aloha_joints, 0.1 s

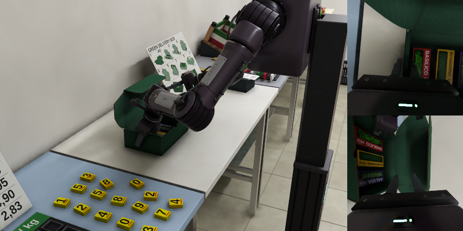R joints 58 42 -121 113 52 -45 -32, 482 -45 182, 85 34 -40, 39 8 92, 36. L joints 25 34 -53 89 -36 -56 89, 519 143 40, 43 0 -90, 0 -100 0, 20. Torso joints 915. Base. Camera -213 1346 783, 40 -82 -41, -90 -44 0
[0.437, 0.594, -0.921, 1.562, -0.630, -0.969, 1.549, 0.18, 1.006, 0.731, -2.113, 1.977, 0.902, -0.779, -0.556, 0.32, 0.915, 0.000, 0.000, 0.000]

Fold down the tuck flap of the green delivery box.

[0.437, 0.593, -0.920, 1.562, -0.631, -0.970, 1.550, 0.33, 1.147, 0.971, -2.064, 2.138, 0.462, -0.745, -0.199, 0.32, 0.914, 0.000, 0.000, 0.000]
